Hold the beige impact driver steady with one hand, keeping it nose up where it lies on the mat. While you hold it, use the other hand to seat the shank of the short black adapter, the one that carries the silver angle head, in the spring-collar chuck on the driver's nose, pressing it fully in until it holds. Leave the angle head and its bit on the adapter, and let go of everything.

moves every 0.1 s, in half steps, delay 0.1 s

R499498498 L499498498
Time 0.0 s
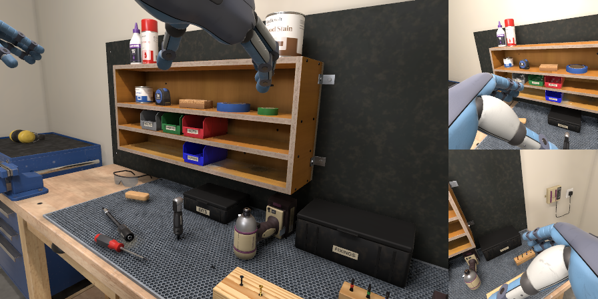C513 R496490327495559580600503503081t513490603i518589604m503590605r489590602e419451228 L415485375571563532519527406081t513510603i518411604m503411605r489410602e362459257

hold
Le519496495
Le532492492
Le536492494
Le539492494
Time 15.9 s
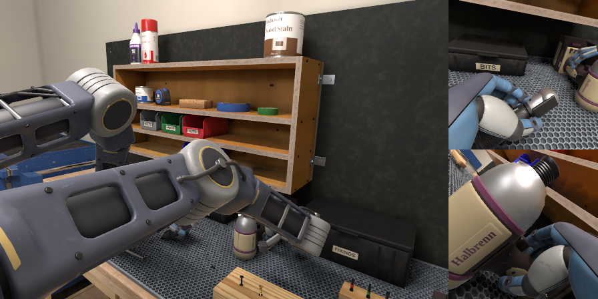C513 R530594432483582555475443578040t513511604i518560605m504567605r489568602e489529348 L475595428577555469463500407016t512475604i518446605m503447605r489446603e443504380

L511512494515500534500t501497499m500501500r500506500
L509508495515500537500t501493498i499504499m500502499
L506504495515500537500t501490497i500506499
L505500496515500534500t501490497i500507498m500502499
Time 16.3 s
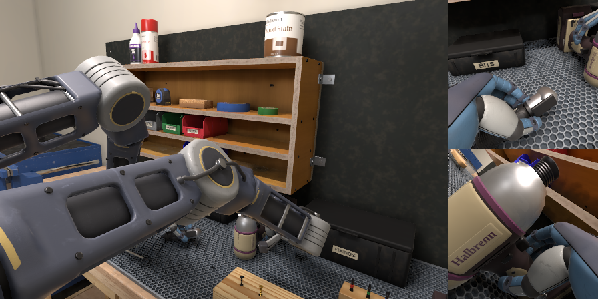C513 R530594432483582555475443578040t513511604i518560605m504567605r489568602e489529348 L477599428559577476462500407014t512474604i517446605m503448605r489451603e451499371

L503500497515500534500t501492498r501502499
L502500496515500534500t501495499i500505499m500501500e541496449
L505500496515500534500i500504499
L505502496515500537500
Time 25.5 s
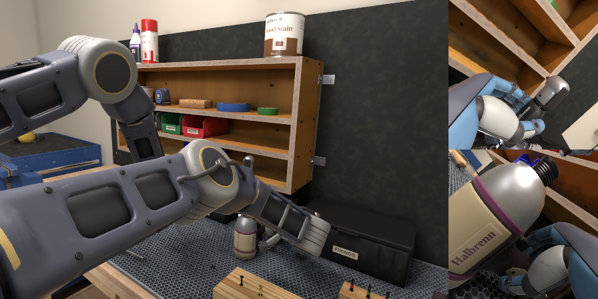C513 R530594432483582555475443578040t513511605i518561606m504567605r490568602e489529348 L516553418593495462462501407020t513479604i518447605m504446605r490445602e446489371

L500506500
L500504500
hold
hold
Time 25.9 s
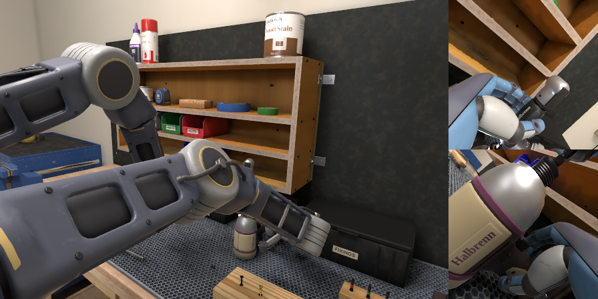C513 R530594432483582555475443578040t513511605i518561606m504567605r490568602e489529348 L516554419592494462462502407020t513479604i518447605m504446605r490445602e447492372

hold
L499498498
L499500498
L499502498
L499504498t501482495r500501500
L499504498e509508498
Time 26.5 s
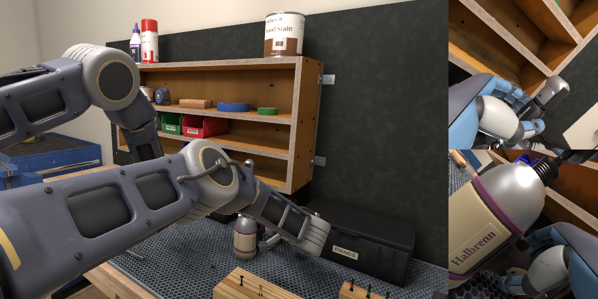C513 R530594432483582555475443578040t513511605i518561606m504567605r490568602e489529348 L516555419592494462462502407020t513479604i518447605m504446605r490445602e447492372

L499504498
hold
hold
hold
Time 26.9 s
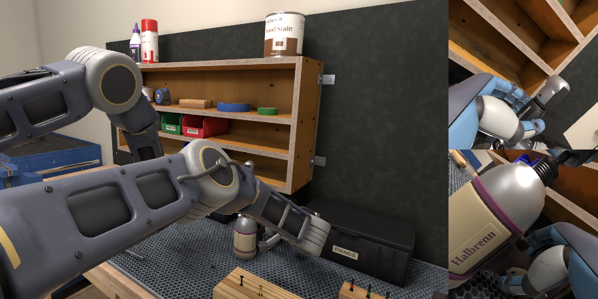C513 R530594432483582555475443578040t513511605i518561606m504567605r490568602e490529347 L516556419592494462462502407020t514479604i518447605m504446605r490445602e448493372

L500506497t501477492i499513495m500507497r500502500
L500512497t501475491i499514495
Rr499499501 L497514497m500508497
L497512497i499515495r500503499
L497516497
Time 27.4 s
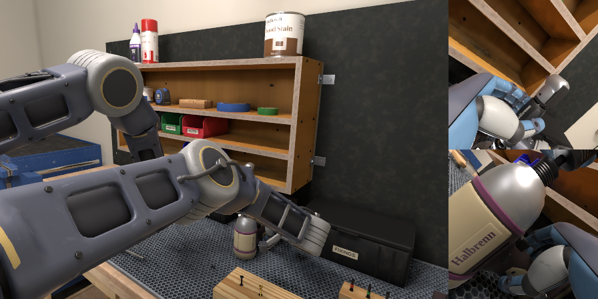C513 R530594432483582555475443578040t513511605i518561606m504567605r490568602e490529347 L517557419592494462462502407019t514479604i518447605m504446605r489445602e448495372

L497518497500500503500
L497522497
L497520497t498476492i499516494
L497518497
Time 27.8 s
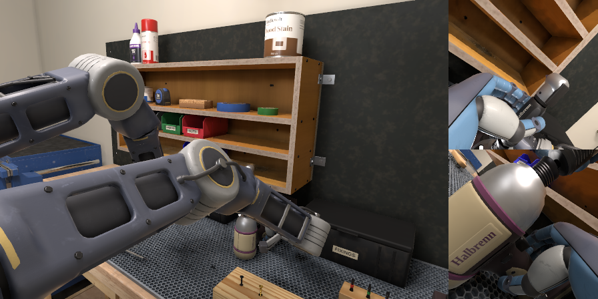C513 R530594432483582555475443578040t513511605i518561606m504567605r489569603e490529347 L517559419592494462462503407019t516478604i518446605m504446605r489446602e449497373

L497514497
L496508495t498475491m500507497
L495500497
L496496498
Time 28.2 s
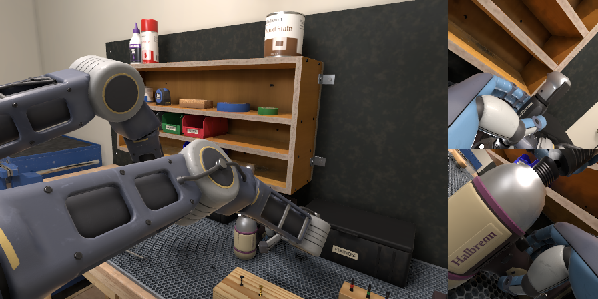C513 R530594432483582555475443578040t513511605i518561606m504567605r489569603e490529347 L517560419592494462462503407019t517478604i518446606m504446605r489446602e449497373

L497490497
L497488497
L497486497
Lt501476491r501504499
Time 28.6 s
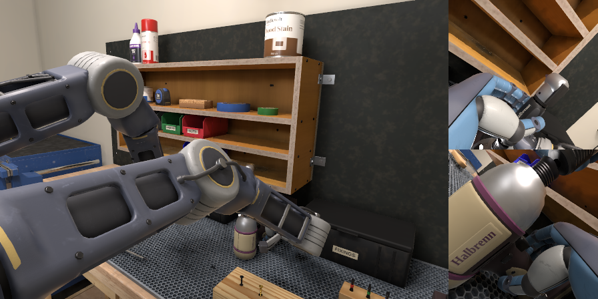C513 R530594432483582555475443578040t513511605i518561606m504567605r489569603e490529347 L516559419593495462462502407019t515477604i517446605m503446605r489445602e448495372

hold
hold
L500494500t504476491m500508497
Rt503513498i500491498m500494499 L499500498t503481494i500512496m500506498r500503499
Rt501505500i500497500m500498500r500499500 L499500498t501493498i500504499m500502499r500501500
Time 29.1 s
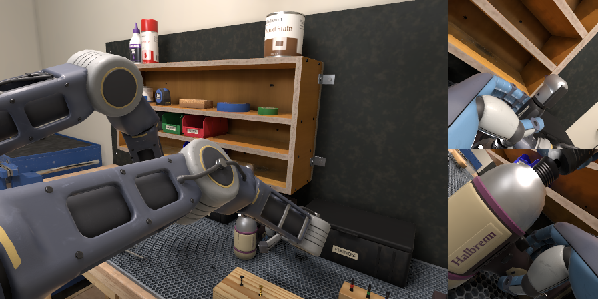C513 R530594432483582555475443578040t513511605i518561606m504567605r489569603e489529348 L516558419592495462462501407019t514478604i517447605m503446605r489445602e448495372

Rt500499500i500501500m500501500r500501500 Lt499501500i500499500m500499500r500499500
Rt500497500i500503500m500503500r500504500 Lt499503500i500497500m500497500r500496500
Rt500495500i500505500m500505500r500506500 Lt500504500i500495500m500495500r500494500
Rt500491500i499515499m500510500r500510500 Lt500510500i500487500m500488500r500489500
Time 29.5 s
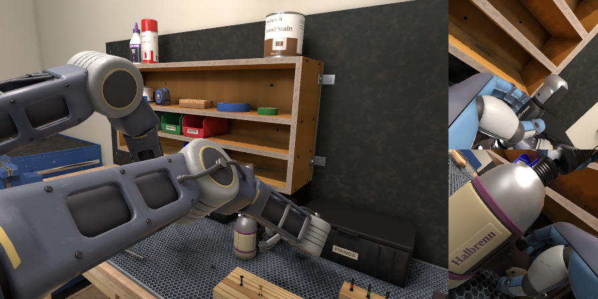C513 R530594432483582555475443578044t512509605i518563606m504569606r489570603e490529347 L516558419592494462462502407023t514480604i517445606m503444605r489444602e448495373

Rt500495500m500507500r500504499 Lt499509500i500489500m500491500
Rt500498499i500508499m500502499r500500499 Lt499505500i501493500
Rt500501500i500501500 Li501499500
Ri500498500m500498500
